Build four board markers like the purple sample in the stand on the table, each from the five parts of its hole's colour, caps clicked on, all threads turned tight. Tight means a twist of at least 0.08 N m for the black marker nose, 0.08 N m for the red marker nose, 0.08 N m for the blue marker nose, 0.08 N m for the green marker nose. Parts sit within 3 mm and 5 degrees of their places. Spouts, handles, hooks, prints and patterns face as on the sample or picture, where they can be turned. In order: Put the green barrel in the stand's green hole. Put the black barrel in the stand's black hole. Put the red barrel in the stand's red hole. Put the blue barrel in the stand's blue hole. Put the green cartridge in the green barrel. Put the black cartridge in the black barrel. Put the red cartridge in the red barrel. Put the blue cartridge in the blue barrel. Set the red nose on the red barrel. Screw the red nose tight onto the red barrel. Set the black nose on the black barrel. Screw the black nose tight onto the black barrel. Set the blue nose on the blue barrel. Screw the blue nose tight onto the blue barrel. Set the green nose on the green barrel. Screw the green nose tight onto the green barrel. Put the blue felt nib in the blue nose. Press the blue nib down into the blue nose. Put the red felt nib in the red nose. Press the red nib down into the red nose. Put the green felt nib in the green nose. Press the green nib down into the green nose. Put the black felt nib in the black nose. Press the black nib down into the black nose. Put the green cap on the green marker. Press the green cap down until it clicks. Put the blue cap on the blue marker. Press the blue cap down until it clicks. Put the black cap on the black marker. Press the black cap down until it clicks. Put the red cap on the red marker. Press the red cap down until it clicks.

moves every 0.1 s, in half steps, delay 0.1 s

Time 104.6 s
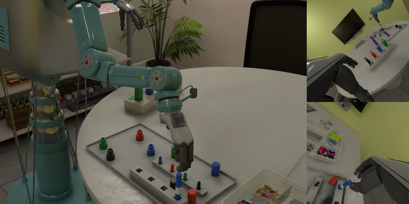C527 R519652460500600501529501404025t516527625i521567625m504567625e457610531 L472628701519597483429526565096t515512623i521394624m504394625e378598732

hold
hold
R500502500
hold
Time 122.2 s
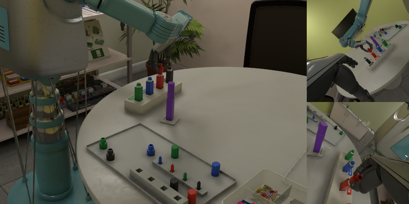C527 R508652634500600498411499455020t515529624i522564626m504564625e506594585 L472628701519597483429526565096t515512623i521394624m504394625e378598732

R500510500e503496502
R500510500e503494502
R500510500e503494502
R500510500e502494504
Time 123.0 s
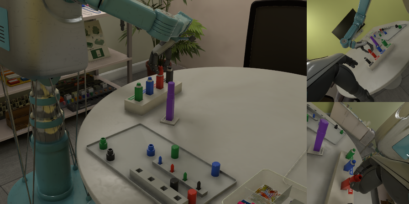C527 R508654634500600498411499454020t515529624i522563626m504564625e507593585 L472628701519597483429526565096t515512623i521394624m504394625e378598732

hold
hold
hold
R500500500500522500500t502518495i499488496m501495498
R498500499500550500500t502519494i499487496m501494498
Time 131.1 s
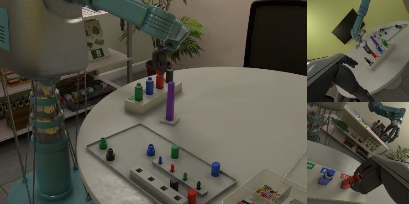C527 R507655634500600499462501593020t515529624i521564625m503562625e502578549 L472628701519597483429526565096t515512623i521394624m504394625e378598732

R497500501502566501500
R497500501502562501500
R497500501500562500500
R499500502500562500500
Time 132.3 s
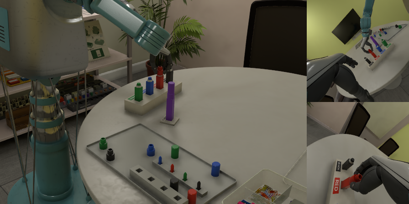C527 R507655635500600501599500516020t515529624i521564625m503562625e497601561 L472628701519597483429526565096t515512623i521394624m504394625e378598732

R498500499497568501500e488548565
R499500502497540501500
hold
R500500500
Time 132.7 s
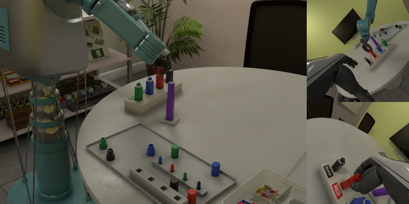C527 R507655635500600500597500474020t515529624i521564625m503562625e496608569 L472628701519597483429526565096t515512623i521394624m504394625e378598732

hold
Rt501514496i500492498m501495498
R500500500500496500500t500505499i500497499m500498499
R500500500500492500500t500499500i500501500m500501500
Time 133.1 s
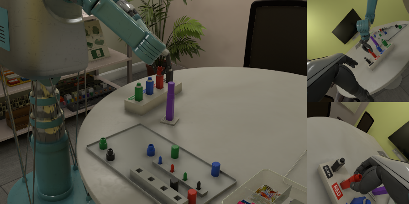C527 R507655635500600500597500475020t515528624i522564625m504563625e496608569 L472628701519597483429526565096t515512623i521394624m504394625e378598732

R500500500500486500500t500499500m500501500
R500500500500476500500t500499500i500502500m500502500
R500500500500454500500t500498500i500502500m500502500
R500500500500432500500t500494500i500506500m500507500
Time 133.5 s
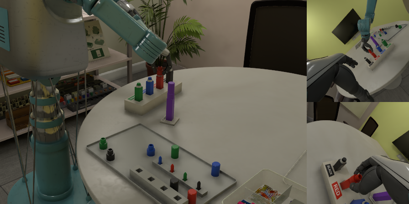C527 R507655635501600500600499495025t515526624i521567625m503565625e497604564 L472628701519597483429526565096t515512623i521394624m504394625e378598732

R498500499500408500500i500506500m500507500
R498500499499390502500t501497500i500504500
R497500498499382502500
R497500498501384503500m501501500e506410448
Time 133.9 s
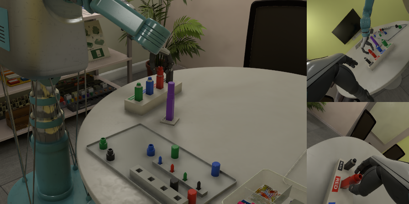C527 R507655635501600499576500565036t515521624i521572625m503572625e499588549 L472628701519597483429526565096t515512623i521394624m504394625e378598732

R498500499501402503500
R503498499502422501500e510448492
R501498498502432501500
R503498499502436501500e513472510
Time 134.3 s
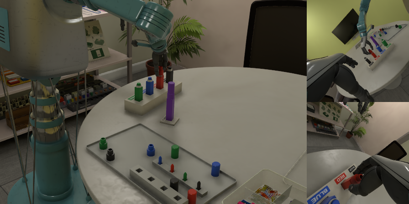C527 R507655634500600499523501597036t515521624i521572625m504572626e500576546 L472628701519597483429526565096t515512623i521394624m504394625e378598732

R501500498502440501500
R504498500500442500500
R500500500500442500500
R497500501500436500500
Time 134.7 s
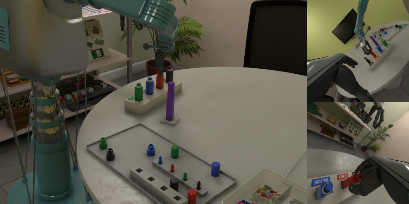C527 R507655634501600500480500598036t515521624i521572625m504572626e503574549 L472628701519597483429526565096t515512623i521394624m504394625e378598732

R497500501499422502500
R499500502499412502500
R499500502500400500500
R500500500500388500500e523524585
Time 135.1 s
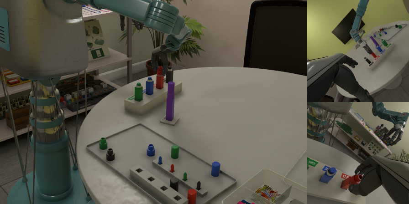C527 R507655634500600500426501567036t515521624i521572625m504572626e507579559 L472628701519597483429526565096t515512623i521394624m504394625e378598732

R500500500500382500500
R502500501500380500500
R503502499498380499500e511510598
R503500499498382499500e507496591
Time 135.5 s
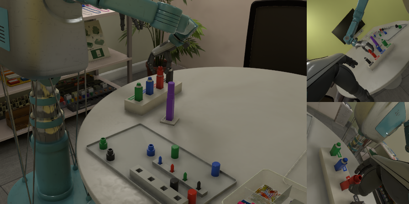C527 R507655634499600501401500487036t515521624i521572625m504572626e510583579 L472628701519597483429526565096t515512623i521394624m504394625e378598732

R502500501499396497500
R502500501499418497500
R501500498498450499500
R501500498498480499500
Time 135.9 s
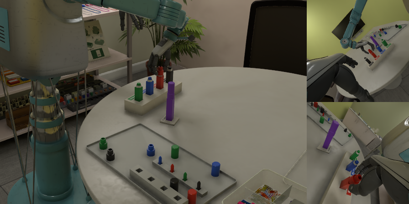C527 R507655634499600500426500433036t515521624i521572625m504572626e510582590 L472628701519597483429526565096t515512623i521394624m504394625e378598732

hold
hold
R499502502500504500500t500501500m500498500
R499502502500510500500t500505500i500496500m500495500
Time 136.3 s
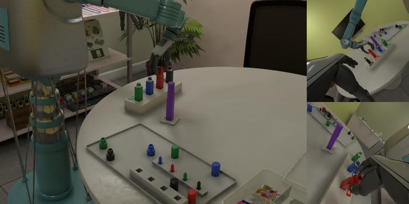C527 R507655634500600500426500432036t515521624i521572625m504572625e510582590 L472628701519597483429526565096t515512623i521394624m504394625e378598732

R500500500500520500500m500495500e502494492
R501500498501534498500t500504500i500496500m500495500
R501500498501558498500t500504500i500496500m500495500
R498500499500580500500i500496500m500495500
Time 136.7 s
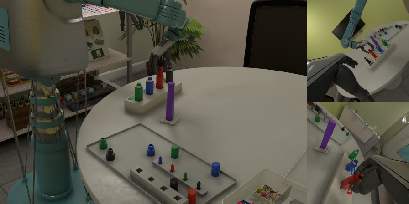C527 R507655634501600500411501454025t515527624i521567625m504566626e511582586 L472628701519597483429526565096t515512623i521394624m504394625e378598732

R498500499499594502500t500504500i500496500m500494500
R498500499500600500500t500503499i500499499m500499499e495490424
R499500497500602500500t501510497i499496498m500498498
R498500499502602501500t502517495i499492497m500496497
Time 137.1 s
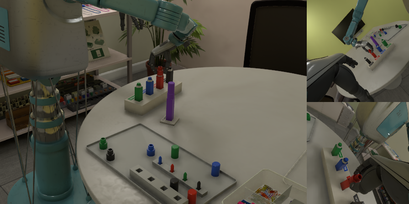C527 R507655634501600499403501524022t515528624i521565625m504564625e509581571 L472628701519597483429526565096t515512623i521394624m504394625e378598732

R500500500503602499500t503517495i499490498m500494498
R500500500503602499500
R498500499503596499500i499489497
R498500499500590500500
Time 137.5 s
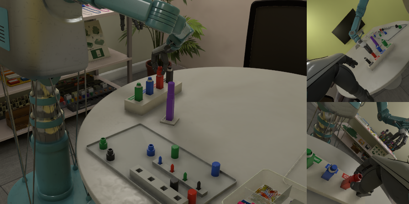C527 R507655634501600500444501583020t515529624i521565625m504563625e505577554 L472628701519597483429526565096t515512623i521394624m504394625e378598732

R500500500500580500500
R499500502501568498500
R497500501503558499500
R497500501502556501500
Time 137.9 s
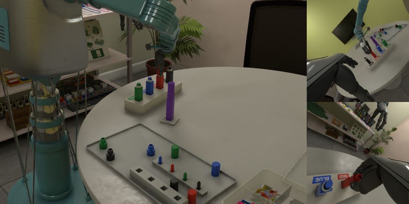C527 R507655634501600500493500600020t515529624i521565625m504563625e502574548 L472628701519597483429526565096t515512623i521394624m504394625e378598732

R497500501499558502500
R499500502500560500500
R502500501500560500500
R502500501500570500500
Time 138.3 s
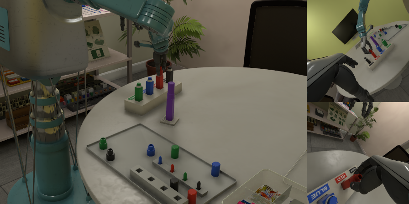C527 R507655634500600499535501594020t515529624i521565625m504563625e501576546 L472628701519597483429526565096t515512623i521394624m504394625e378598732

R502500501500588500500e507530523
R502500501501600498500
R503500502501604498500
R502500501500604500500
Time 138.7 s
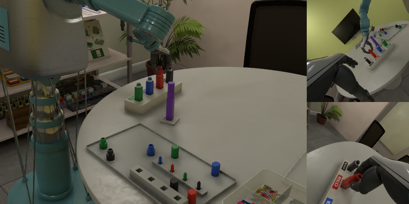C527 R507656635500600500586500550020t515529624i521565625m504563625e502585554 L472628701519597483429526565096t515512623i521394624m504394625e378598732

R499500502500604500500
R499500502498594499500e501560583
R500500500497578501500
R500500500497554501500t501516495i500490497
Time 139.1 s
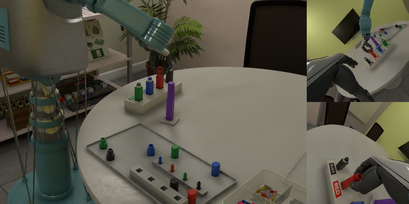C527 R507655635500600501599500485020t515529624i521565625m504563625e503597569 L472628701519597483429526565096t515512623i521394624m504394625e378598732

hold
hold
R500500500500500500500
hold
hold
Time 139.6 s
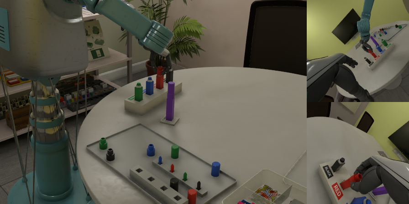C527 R507655635500600500597500474020t515529624i521564625m504563625e502599571 L472628701519597483429526565096t515512623i521394624m504394625e378598732

R500500500500496500500t501508498i500495499m500497499
R500500500500492500500t500499500i500499500m500499500
R500500500500484500500i500501500m500501500
R500500500500476500500t500499500i500502500m500502500
R500500500500456500500t500499500i500503500m500503500
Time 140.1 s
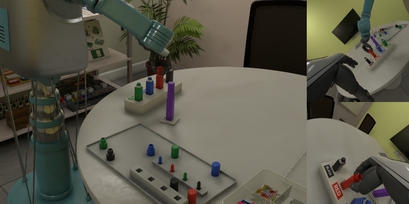C527 R507656635501600500599500483023t515527624i522566625m504564626e502597569 L472628701519597483429526565096t515512623i521394624m504394625e378598732

R500500500500434500500t500498500i500503500m500503500
R498500499499408502500t500495500i500505500m500507500
R498500499499390502500e498424419
R498498499500382500500
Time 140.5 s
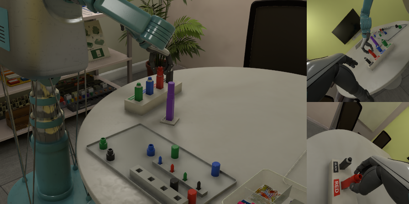C527 R507656635500600499593500537032t515524624i522571625m504570626e503586555 L472628701519597483429526565096t515512623i521394624m504394625e378598732

R497498498502386501500i499501500
R499500497502404501500
R503500499502424501500
R502500501502436501500
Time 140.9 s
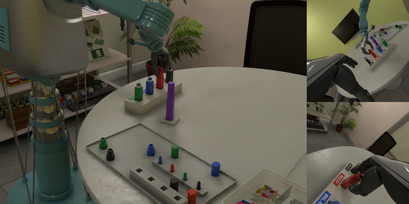C527 R507656634501600499542500591035t515522624i521572625m504572626e501576546 L472628701519597483429526565096t515512623i521394624m504394625e378598732

R500498500500440500500e507480507
R501498498500442500500
R503500499500442500500
R500502500500442500500
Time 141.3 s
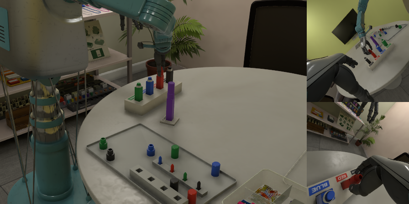C527 R507655634501600500499500600035t515522624i521572625m504572626e503573548 L472628701519597483429526565096t515512623i521394624m504394625e378598732

R500500500500440500500
R500500500499430502500
R499498502499418502500
R497498501500408500500e524516561
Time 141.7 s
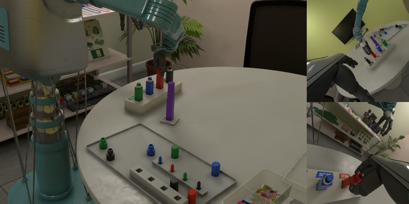C527 R507656634500600499453501588036t515522624i521572625m504572626e506575555 L472628701519597483429526565096t515512623i521394624m504394625e378598732

R498500499500396500500
R502500501500386500500
R502500501500380500500
R502500501498380499500e513510602
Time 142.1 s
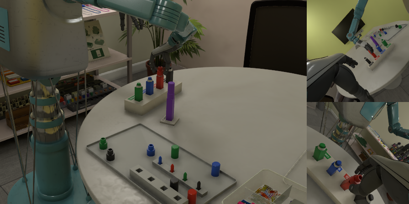C527 R507656634500600500404500530036t515522624i521572625m504572626e510580572 L472628701519597483429526565096t515512623i521394624m504394625e378598732

R502500501498380499500
R502500501498390499500
R500502500498410499500e500498558
R501502498499436497500
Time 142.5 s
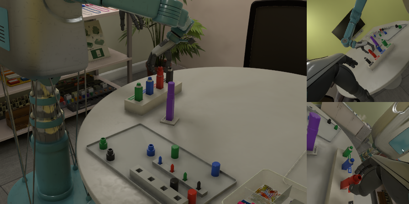C527 R507655635499600500413500450036t515522624i521572625m504572626e511580589 L472628701519597483429526565096t515512623i521394624m504394625e378598732

R503500499499468497500
hold
R500502500
R500502500500500500500
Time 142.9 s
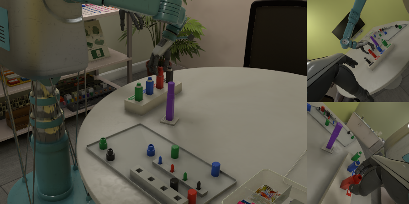C527 R508655634500600500426500433036t515522624i521572625m504572626e511580591 L472628701519597483429526565096t515512623i521394624m504394625e378598732

hold
hold
R498500499500504500500t500504500i500496500m500495499
R498500499500510500500m500494499
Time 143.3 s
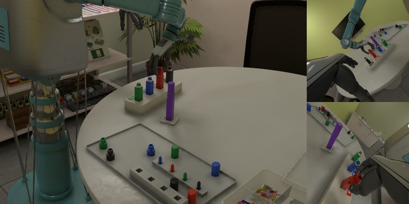C527 R507655634500600500426500433034t515523624i521571625m504571625e511580591 L472628701519597483429526565096t515512623i521394624m504394625e378598732

R500500500500522500500t500504500i500495500m500495500
R500500500500536500500t500503500i500495500m500496500
R500500500500558500500t500503500i500495500m500496500
R500500500500578500500t500498500i500495500m500495500e501498452
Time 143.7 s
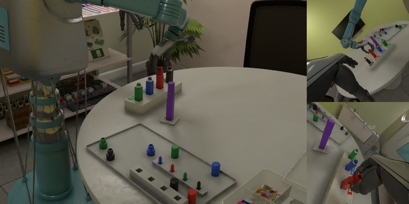C527 R507655634500600500410500456024t514526624i521566626m504565625e511581587 L472628701519597483429526565096t515512623i521394624m504394625e378598732

R499500497500592500500i500501500m500495500
R499500497500600500500t501499500m500495500
R500500500502602501500t501508499i500495499m500500499
R500500500503602499500t502516497i500490498m500499499e487482414
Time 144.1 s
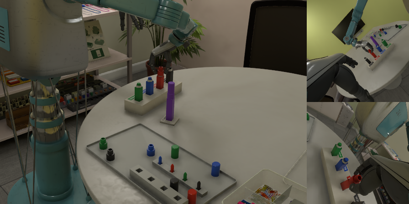C527 R507656634500600499403500525023t514525624i521565625m504562626e510580571 L472628701519597483429526565096t515512623i521394624m504394625e378598732

R498500499501602498500t502520495i500487497m501496498
R498500499502602501500i499488496m501494498
R497500501502596501500t503518495i499486495m500493497
R500502500501588498500
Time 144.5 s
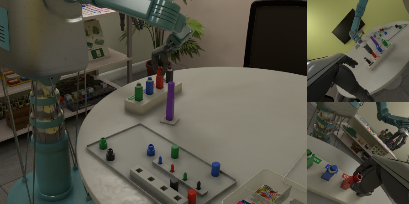C527 R507656634500600499445501584020t513527624i521563625m504562625e506575555 L472628701519597483429526565096t515512623i521394624m504394625e378598732

R498502499501576498500i499487496
R497500501503564499500
R497500501502558501500
R497500501500556500500t503517495i499488496m501495498
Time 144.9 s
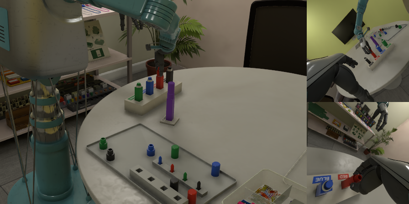C527 R507656634501600500492500600020t514527624i521563626m503562625e503573548 L472628701519597483429526565096t515512623i521394624m504394625e378598732

R497500501500556500500t503513497i500490497m501496499
R500500500500558500500t503514497
R502500501500560500500t503516496i499489496m500495498
R500502500500566500500t504518495i499487496m500494498
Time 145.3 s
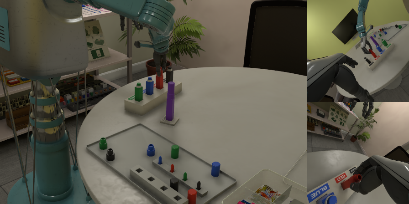C527 R507656634500600499539501592020t514527624i521563625m504562625e501575547 L472628701519597483429526565096t515512623i521394624m504394625e378598732

R501502503500584500500t504519495
R501500503501598498500e512542538
R502500501501604498500
R502500501500604500500
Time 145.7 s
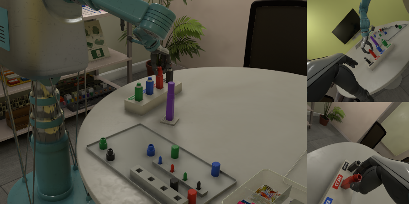C527 R507656635500600500585500553020t514528624i522563626m504562625e503583554 L472628701519597483429526565096t515512623i521394624m504394625e378598732

R502502501500604500500
R500502500498598499500e504558582
R500500500497582501500
R500500500497558501500
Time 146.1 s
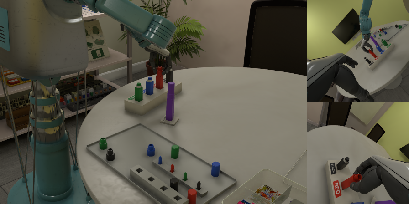C527 R507656635500600501598500482020t514528624i522563626m504562625e504595569 L472628701519597483429526565096t515512623i521394624m504394625e378598732

R498500499498530499500
Rt503514496i499489496m501496498
R500500500t503512497
hold
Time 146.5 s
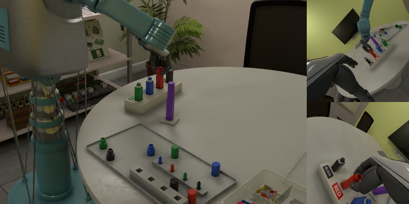C527 R507656635501600500597499474020t515527624i522563626m504562625e503597572 L472628701519597483429526565096t515512623i521394624m504394625e378598732

R500500500499498502500t501508498i499494498m500498499
R500500500500494500500t500502500i500499500m499500500
R500500500500490500500t499500500i500501500m500501500
R500500500500484500500t500499500i500502500m500502500
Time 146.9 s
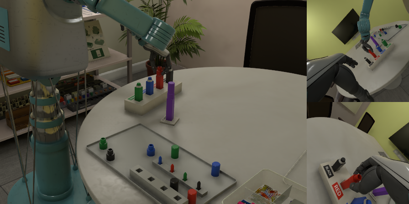C527 R507656635500600500598500478023t515526625i522564626m504562625e504596572 L472628701519597483429526565096t515512623i521394624m504394625e378598732

R500500500500470500500t500499500i500502500m500502500
R500500500500448500500t500498500i500502500m500503500
R500500500500426500500t500494500i500507500m500508500
R498500499500406500500t500496500e500440427
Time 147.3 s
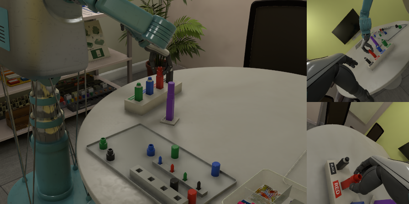C527 R507656635500600500599500514030t514523625i522568626m504567625e504591563 L472628701519597483429526565096t515512623i521394624m504394625e378598732

R498500499500394500500i499504500m500505500
R498500499499390502500t501500500
R498500499499396502500
R501498498502410501500
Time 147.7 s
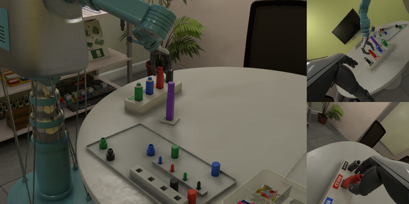C527 R507656635501600499554501584036t515521625i521572626m504572625e502578549 L472628701519597483429526565096t515512623i521394624m504394625e378598732

R499500497502424501500e498466485
R501500498501432503500
R502498501502438501500
R502500501502442501500
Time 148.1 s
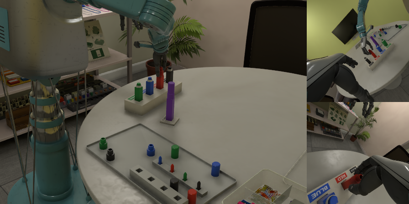C527 R507656634500600500513500599036t515521625i521572626m504572625e502573547 L472628701519597483429526565096t515512623i521394624m504394625e378598732

R500500500500446500500
R500500500500444500500
R500500500498438499500
R500500500500432500500
